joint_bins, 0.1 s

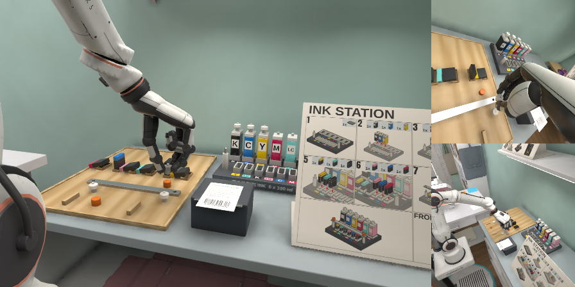R joints -14 0 126 -60 52 75, 544 20 94, -3 0 -100, 72 -69 -2, 12, tips 21 48 176, 34 85 178, 8 78 177, -14 58 86, -30 57 78. Torso joints 472. Base. Camera -72 -251 347, 93 23 -28, 24 -97 2

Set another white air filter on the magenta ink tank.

140 132 120 139 116 108 0 128 128 128 128 128 128 128 128 128 128 128 127 128 128 128 128 128 128 128
